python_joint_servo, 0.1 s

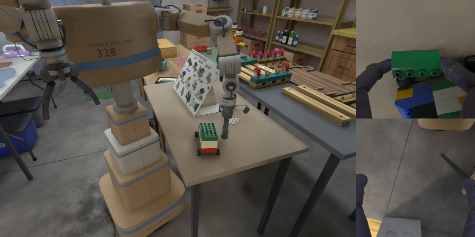R joints -42 143 58 126 -67 29 85, 319 -261 306, 0 0 -100, 0 100 0, 126, tips 0 -74 146, 0 74 147. L joints 87 24 -119 66 -60 9 -93, 462 287 54, 0 0 -100, 65 -76 0, 57, tips 0 37 145, 0 -36 146. Torso joints 531. Base. Camera 953 -291 604, -70 46 -54, 57 82 -3
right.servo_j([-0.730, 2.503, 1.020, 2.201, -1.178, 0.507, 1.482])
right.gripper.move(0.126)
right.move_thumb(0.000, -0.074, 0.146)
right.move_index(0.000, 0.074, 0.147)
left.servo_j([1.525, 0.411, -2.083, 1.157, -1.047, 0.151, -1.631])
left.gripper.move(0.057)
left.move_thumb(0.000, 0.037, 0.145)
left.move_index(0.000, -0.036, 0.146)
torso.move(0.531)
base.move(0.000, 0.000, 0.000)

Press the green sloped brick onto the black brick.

left.servo_j([1.564, 0.456, -1.978, 1.220, -1.167, 0.117, -1.317])
left.gripper.move(0.042)
left.move_thumb(0.000, 0.005, 0.136)
left.move_index(0.000, 0.010, 0.128)
